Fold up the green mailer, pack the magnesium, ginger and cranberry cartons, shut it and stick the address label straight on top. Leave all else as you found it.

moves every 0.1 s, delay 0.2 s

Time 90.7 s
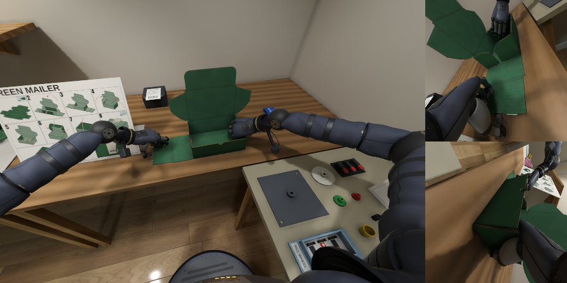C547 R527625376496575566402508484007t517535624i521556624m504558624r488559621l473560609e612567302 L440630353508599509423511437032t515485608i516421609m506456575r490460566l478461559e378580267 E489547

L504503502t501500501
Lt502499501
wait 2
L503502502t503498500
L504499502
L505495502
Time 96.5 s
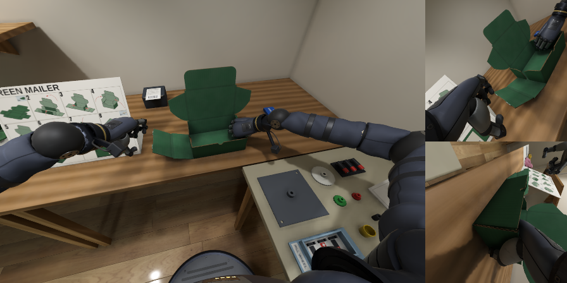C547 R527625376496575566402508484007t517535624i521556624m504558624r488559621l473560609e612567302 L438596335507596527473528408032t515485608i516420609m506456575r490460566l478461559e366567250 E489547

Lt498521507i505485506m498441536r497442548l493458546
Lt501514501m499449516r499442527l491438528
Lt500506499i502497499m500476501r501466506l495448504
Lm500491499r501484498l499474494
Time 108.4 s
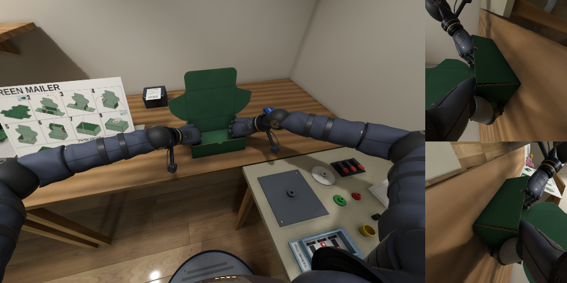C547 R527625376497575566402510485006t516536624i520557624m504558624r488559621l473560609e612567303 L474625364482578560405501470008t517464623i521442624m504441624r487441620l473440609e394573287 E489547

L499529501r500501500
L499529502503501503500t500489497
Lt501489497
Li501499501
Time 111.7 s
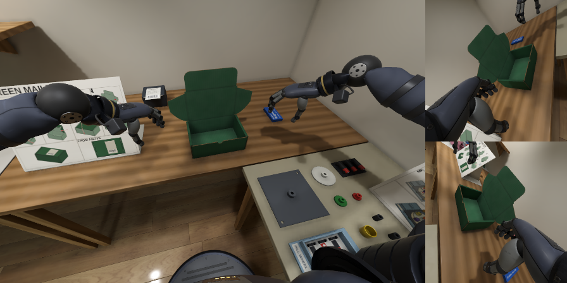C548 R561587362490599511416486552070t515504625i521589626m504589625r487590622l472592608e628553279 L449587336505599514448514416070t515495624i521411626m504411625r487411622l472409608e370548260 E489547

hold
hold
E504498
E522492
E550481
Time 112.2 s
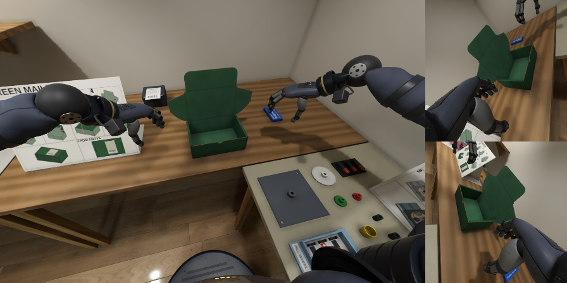C548 R561587362490599511416486552070t515504625i521589626m504589625r487590622l472592608e628553279 L449587336505599514448514416070t515495624i521411626m504411625r487411622l472409608e370548260 E489547

E583469
E612458
E635450
E648445
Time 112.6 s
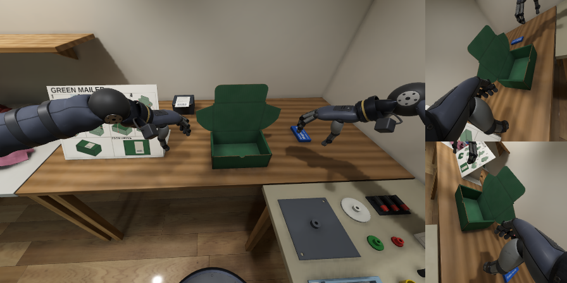C543 R591589343493599513430486570070t515504625i521589626m504589625r487590622l472592608e637555247 L476589343508599512430514430070t515495624i521411626m504411625r487411622l472409608e381550289 E502542

E650444
E640447
E620455
E592466
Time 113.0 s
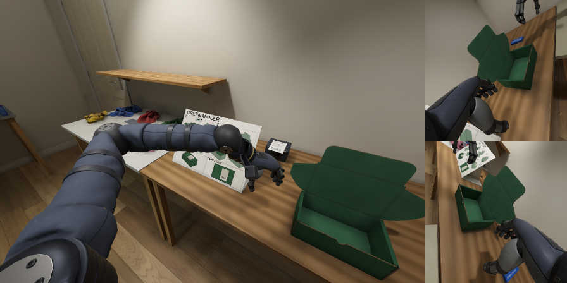C529 R641594265502599515485486598070t515504625i521589626m504589625r487590622l472592608e621561160 L549594333514599505402514486070t515495624i521411626m504411625r487411622l472409608e440556346 E539529

E557479
hold
hold
hold
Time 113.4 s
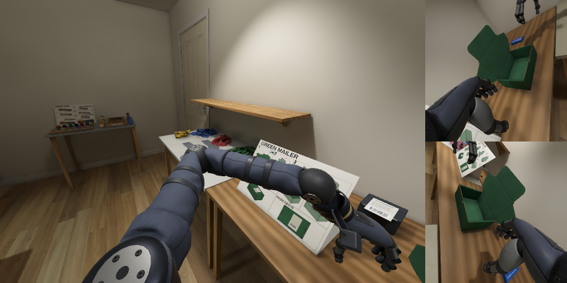C521 R645598208508599513524486596070t515504625i521589626m504589625r487590622l472592608e587564119 L586597306515599500404514524070t515495624i521411626m504411625r487411622l472409608e490559359 E561521

hold
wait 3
E490502
E469508
E440517
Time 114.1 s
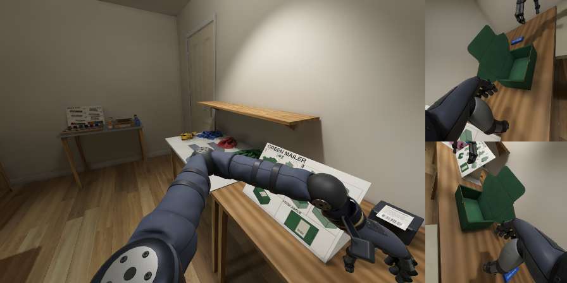C520 R645598205508599512525486596070t515504625i521589626m504589625r487590622l472592608e585564117 L587598304515599499404514526070t515495624i521411626m504411625r487411622l472409608e492559359 E562520

E409526
E381533
E360539
E346543
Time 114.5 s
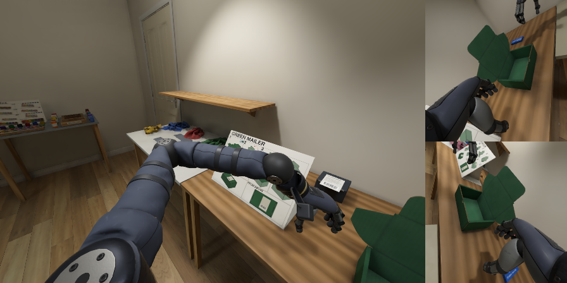C524 R646597236505599514505486599070t515504625i521589626m504589625r487590622l472592608e606563138 L569596321514599503401514505070t515495624i521411626m504411625r487411622l472409608e464558355 E550523

E340544
E343543
E354540
E374535
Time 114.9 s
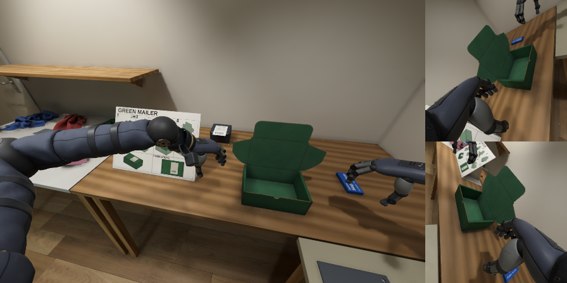C535 R602592333495599514437486577070t515504625i521589626m504589625r487590622l472592608e638558233 L487592344509599512423514438070t515495624i521411626m504411625r487411622l472409608e387553299 E508535

E400528
E431520
hold
hold
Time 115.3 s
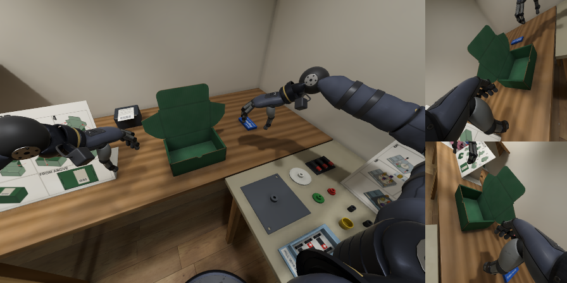C544 R533589371488599509407486534070t515504625i521589626m504589625r487590622l472592608e615555304 L429588323502599515466514407070t515495624i521411626m504411625r487411622l472409608e366550233 E477544

hold
hold
hold
hold
hold
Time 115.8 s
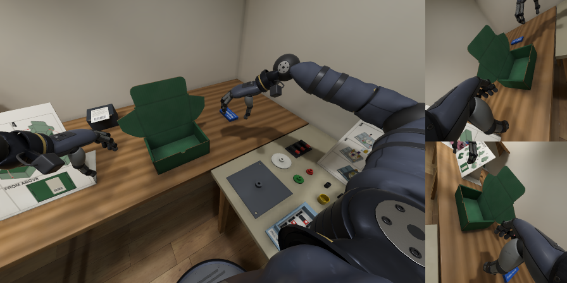C545 R520588374487599508404486525070t515504625i521589626m504589625r487590622l472592608e608554314 L420588316500599515475514404070t515495624i521411626m504411625r487411622l472409608e366549221 E472545

R523506501500494499500t500499500i500502500m500502500r500502500l500501500 L497498480498504500500t500502501i500499500m500498500r500498500l500498500
R545511501501488497500 L493496460497508500500
R554511500501487497500r500501500 L492495451497510500500t500501500i500499500
R553511500501487497500 L492495451497510500500
R552513502501486497500 L491496453497510500500
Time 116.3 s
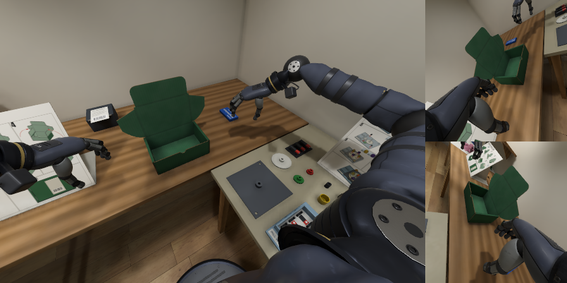C545 R532591374489599508402488514072t515504625i521590626m504591625r487591622l473592608e611555311 L419587305501599512467512406073t515497625i521410626m504409625r487409622l472407608e365549213 E472545

R552514502500486496500 L491495453496510500500
R552512501500486496500 L492495452496510500500
R553512501501486497500 L492495455497509500500
R552512501501486497500 L495497472498506500500
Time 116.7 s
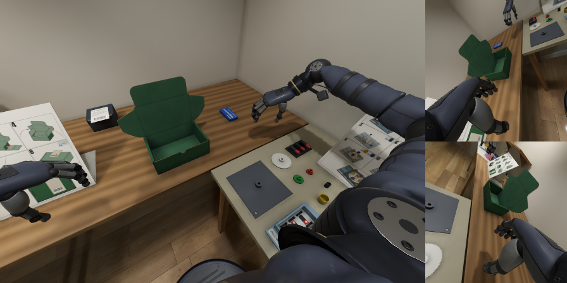C545 R556597375492599506400493494072t515503625i521591626m504591625r487591622l473591608e615555306 L415585284503600507454508412073t515497624i521410626m504409625r487409622l472407608e366551192 E472545

R548512501501487496500 L498499491498502500500
R529508502501492497500 L500501500
R510504502
R500500500
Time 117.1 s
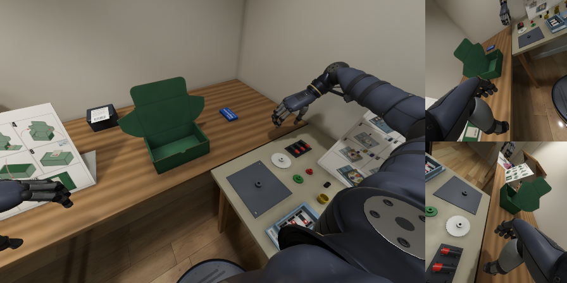C545 R577601376495600507403497474072t515503625i521591626m504591625r487591622l473591608e615555306 L414584274503600505448505415073t515497624i521410626m504409625r487409622l472407608e369552180 E472545

hold
hold
hold
R500500500 L500499501
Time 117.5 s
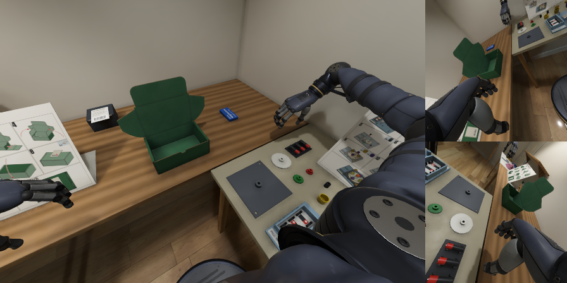C545 R578602376495600507404498473072t515503625i521591626m504591625r487591622l473591608e615555306 L414584274503600504448505415073t515497624i521410626m504409625r487409622l472407608e369552181 E472545

hold
R500499500
hold
hold
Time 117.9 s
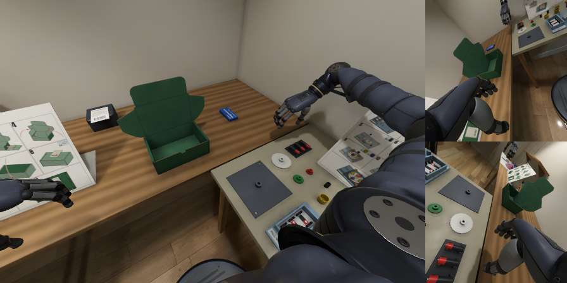C545 R578602376496600507404498474072t515503625i521591626m504591625r487591622l473591608e615555306 L414584274503600504448505415073t515497624i521410626m504409625r487409622l472407608e369552181 E472545

hold
B503500501
B514500506
L499500500 B528500513
B541501520
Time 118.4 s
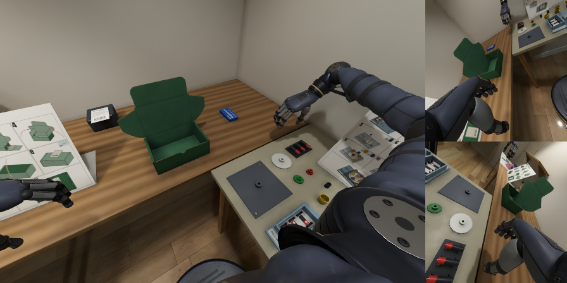C545 R578601376495600507404497474072t515503625i521591626m504591625r487591622l473591608e615555306 L414583274503600504448505415073t515497624i521410626m504409625r487409622l472407608e369552181 E472545

B551501524
B557501526
B558501527
B556502527
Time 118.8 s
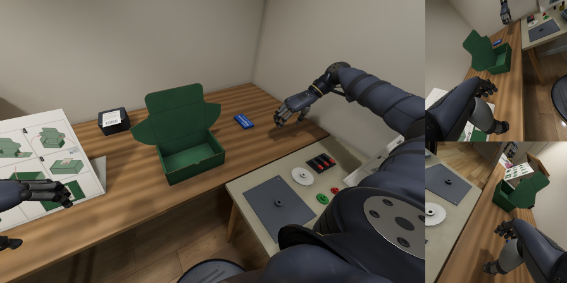C545 R578602376495600507404498473072t515503625i521591626m504591625r487591622l473591608e617555302 L414584274503600504448505415073t515497624i521410626m504409625r487409622l472407608e370552179 E472545

B550501524
R499499499 B541501517
R502499498500500500500 B528500512
B514500507
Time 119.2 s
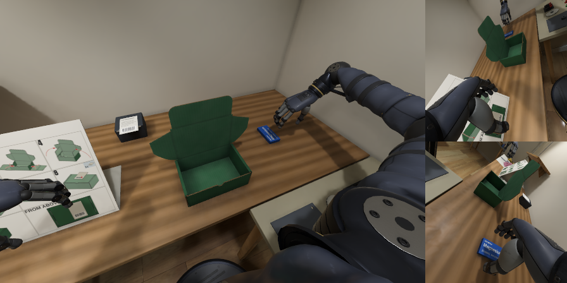C545 R578602376496600507404498473072t515503625i521591626m504591625r487591622l473591608e615555306 L414584274503600504448505415073t515497624i521410626m504409625r487409622l472407608e369552180 E472545

hold
hold
hold
hold
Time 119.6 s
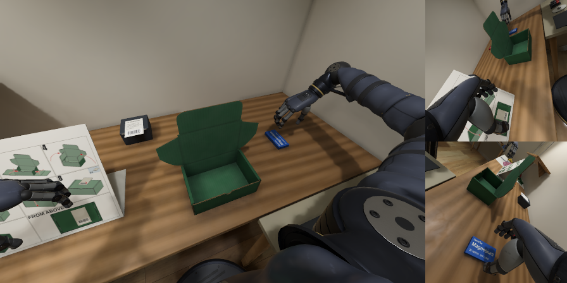C545 R578602376496600507404498473072t515503625i521591626m504591625r487591622l473591608e614555306 L414584274503600504448505415073t515497624i521410626m504409625r487409622l472407608e369552181 E472545

R492522507499497500500
R486541510499494500500
R487547509499495500500
R493543505500497500500
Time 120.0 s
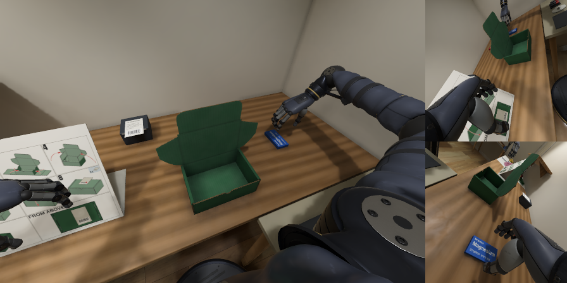C545 R576608378495600506405497470072t515503625i521591626m504591625r487591622l473591608e613556308 L414584274503600504448505415073t515497624i521410626m504409625r487409622l472407608e369552181 E472545

R497534501
R500524500
R500513500
hold
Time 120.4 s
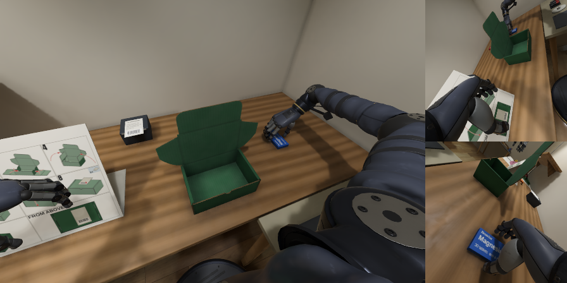C545 R573625379495600505406497467072t515503625i521591626m504591625r487591622l473591608e609560313 L414584274503600504448505415073t515497624i521410626m504409625r487409622l472407608e369552180 E472545

hold
hold
Rt500502500i500498500m500496500r500496500l500495501
Rt500503500i500497500m500495500l500495501
Ri500497500m500495500r500496500l500496500
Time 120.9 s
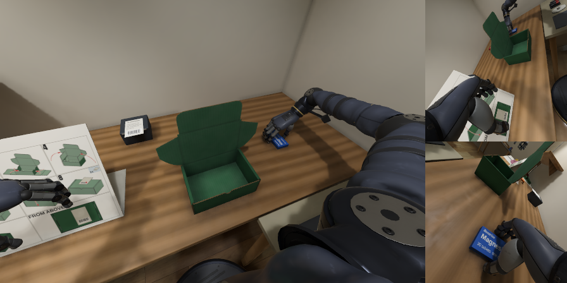C545 R573627379495600506406498467073t515503625i521591626m504591625r487591622l473591608e608561314 L414584274503600504448505415073t515497624i521410626m504409625r487409622l472407608e369552181 E472545

Rt500503500i500497500m500495500r500495500l499501499
Rt500504500i500497500m500495500r500495500l499503498
Ri500497500m500495500r500495500l499503498
Rt500504500i500496500m500495500r500495500l499503498
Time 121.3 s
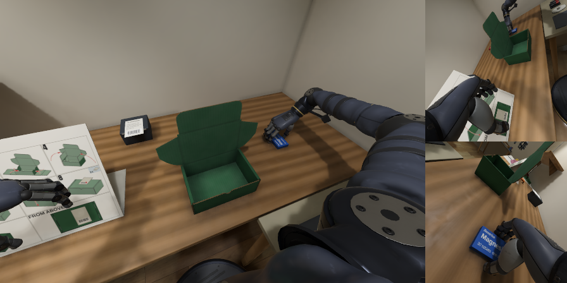C545 R573627379496600506406498467068t515503625i521587626m504585625r487586622l474583611e608561314 L414584274503600504448505415073t515497624i521410626m504409625r487409622l472407608e369552181 E472545

Rt500504500m500495500r500495500l499504498
Rt500505500i500496500m500495500r500495500l499508498
Rt500505500i500496500m500495500r500495500
Rt500505500i500495500m500495500r500495500
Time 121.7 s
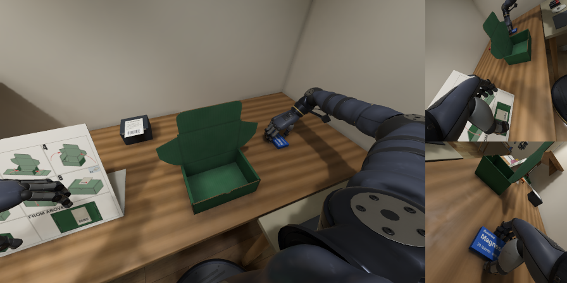C545 R573627379496600506406498467060t515505624i521583626m504579625r487579622l474582611e608561314 L414584274503600504448505415073t515497624i521410626m504409625r487409622l472407608e369552181 E472545

Rt500501500i500495500m500500499r500495500
Ri500494500m500501500r500499500
Ri500494500
Ri500493499
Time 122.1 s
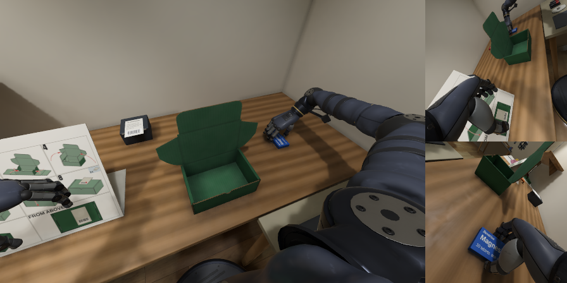C545 R573627379495600506406498467055t515506624i521577626m504575625r487574622l473590609e608561314 L414584274503600504448505415073t515497624i521410626m504409625r487409622l472407608e369552181 E472545

Rt501505500i500498499m500499500r500498499
Rt501510500i500497499m500498499
Rt501515500i499495499m500497499
hold
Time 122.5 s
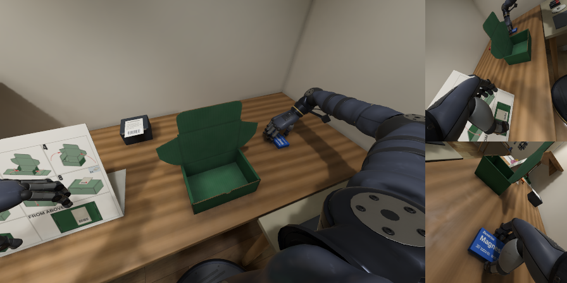C545 R573627379495600506406497467054t515506624i521573626m504576626r487574622l473590609e608561314 L414584274503600504448505415073t515497624i521410626m504409625r487409622l472407608e369552181 E472545

R500499500i500493499m500497500
R500496500
R500492500
R500488499t500512499
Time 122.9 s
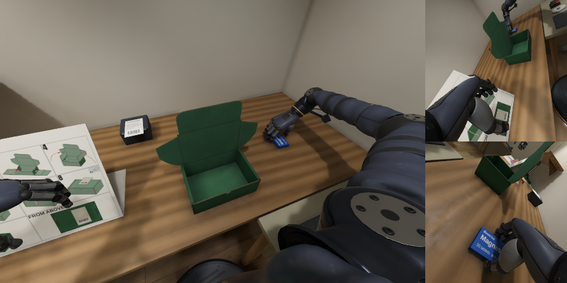C545 R573627379495600506406498467051t515508625i521574625m504575625r487574621l473590609e608561314 L414584274503600504448505415073t515497624i521410626m504409625r487409622l472407608e369552181 E472545

R500484499
R500482500
R500488501
R500496500
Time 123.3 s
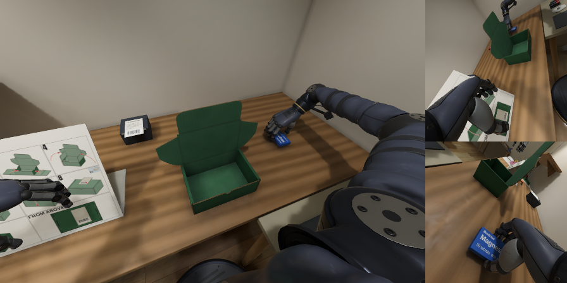C545 R573622379495600506406497467051t515508624i521574625m504574625r487574621l473590609e609560313 L414584274503600504448505415073t515497624i521410626m504409625r487409622l472407608e369552180 E472545

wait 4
R499499500
hold
hold
hold
